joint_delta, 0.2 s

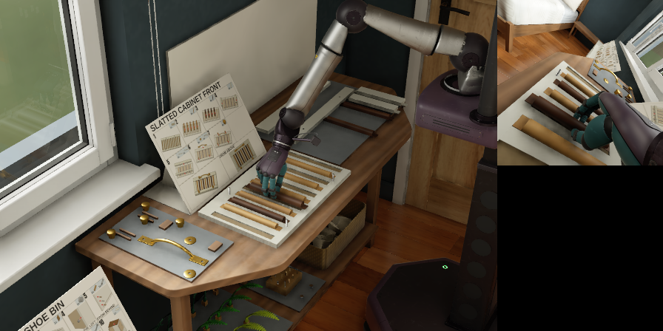R joints -23 75 16 77 -116 -22 56, 465 404 39, 0 3 -100, 0 100 3, 16, tips 14 31 124, 24 61 126, 6 62 125, -10 43 56, -22 42 51. Torso joints 796. Base. Camera -543 1997 1382, 48 -69 -55, -83 -56 -1

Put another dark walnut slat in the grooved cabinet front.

R501503504499504511494485t502508498i500496498m500497499r500499500l500500500 B500500500
